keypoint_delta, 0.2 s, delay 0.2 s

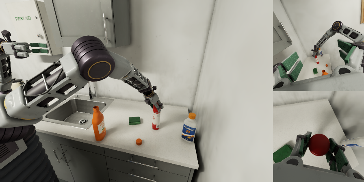R 140 469 747, 42 84 34, 63 0 -78, 55. L -497 61 643, 99 7 -12, -12 1 -99, 112. Camera 1576, -1 42 91, 100 1 0

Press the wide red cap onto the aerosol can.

R500514500506500489491501508 L501500501
